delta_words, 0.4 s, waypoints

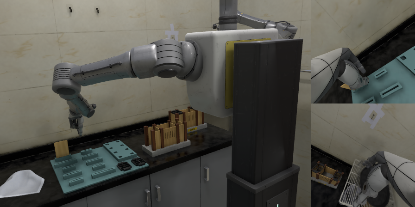R 370 114 1667, 0 100 0, -39 0 92, 104, tips 9 -10 133, 25 112 135, 7 113 135, -11 113 131. L -451 490 1331, 1 100 1, 51 1 -86, 5, tips 16 -35 134, 17 -66 135, 7 -47 80, -11 -43 71. Base. Camera 647, -1 25 97, 100 5 0

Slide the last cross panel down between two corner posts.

R right 0 L left 107 down 7 near 21 tipaway 0 close 1t500501500i501500500m500500500r500500500 B500500500
